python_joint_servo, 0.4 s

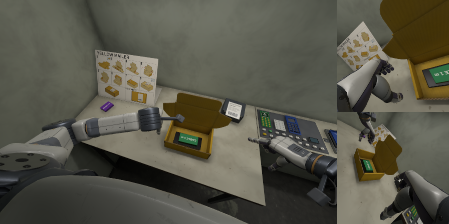R joints 0 95 -28 133 71 -14 3, 399 -252 1051, 18 18 -97, 68 68 26, 72, tips 15 -12 123, 15 105 124, 7 44 74, -10 40 66, -22 39 59. L joints 33 44 -58 132 14 -102 82, 435 175 990, 0 0 -100, -94 -33 0, 73, tips 15 -3 124, 21 -91 126, 4 -91 125, -12 -91 122, -28 -93 108. Torso joints 828. Head 18 52. Camera 121 24 1533, 58 19 -79, 31 -95 0
right.servo_j([-0.008, 1.653, -0.493, 2.327, 1.234, -0.248, 0.048])
right.gripper.move(0.072)
right.move_thumb(0.015, -0.012, 0.123)
right.move_index(0.015, 0.105, 0.124)
right.move_middle(0.007, 0.044, 0.074)
right.move_ring(-0.010, 0.040, 0.066)
right.move_little(-0.022, 0.039, 0.059)
left.servo_j([0.575, 0.761, -1.021, 2.299, 0.252, -1.777, 1.431])
left.gripper.move(0.073)
left.move_thumb(0.015, -0.003, 0.124)
left.move_index(0.021, -0.091, 0.126)
left.move_middle(0.004, -0.091, 0.125)
left.move_ring(-0.012, -0.091, 0.122)
left.move_little(-0.028, -0.093, 0.108)
torso.move(0.828)
head.move(0.315, 0.909)

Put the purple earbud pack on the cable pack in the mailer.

right.servo_j([-0.009, 1.648, -0.492, 2.326, 1.231, -0.253, 0.048])
right.gripper.move(0.071)
right.move_thumb(0.016, -0.011, 0.123)
right.move_ring(-0.010, 0.041, 0.066)
right.move_little(-0.021, 0.039, 0.059)
left.servo_j([0.481, 1.018, -0.838, 2.222, 0.376, -1.655, 1.538])
left.move_thumb(0.015, -0.003, 0.125)
left.move_little(-0.027, -0.093, 0.108)
torso.move(0.829)
